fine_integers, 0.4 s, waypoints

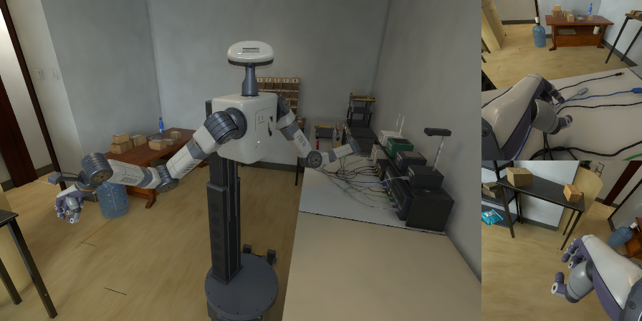R -190 -692 242, 5 -33 -94, -99 -13 0, 11, tips 17 28 106, 17 66 108, 7 43 74, -10 40 66, -21 39 59. L 241 704 81, -22 57 -79, 93 36 0, 15, tips 15 -26 125, 15 -68 126, 7 -43 74, -10 -40 66, -21 -39 60. Base. Camera 637 -883 719, -54 75 -39, 81 58 -1
-19006,-69239,24216,21787,-19090,3737,1129,1729,2811,10615,1734,6562,10809,660,4318,7387,-1028,4043,6606,-2123,3928,5922,24086,70443,8121,-14485,-21036,-5010,1497,1512,-2557,12453,1483,-6800,12558,656,-4308,7438,-985,-4016,6569,-2149,-3900,5961,0,0,0

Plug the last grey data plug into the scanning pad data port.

-19041,-69213,24258,21746,-19106,3715,1161,1737,2773,10624,1763,6609,10830,659,4324,7402,-1032,4053,6557,-2086,3927,5911,17342,75605,5727,-11357,-22479,-3941,1491,1513,-2596,12455,1465,-6761,12554,650,-4321,7462,-995,-4058,6493,-2105,-3908,5895,-4,19,-2
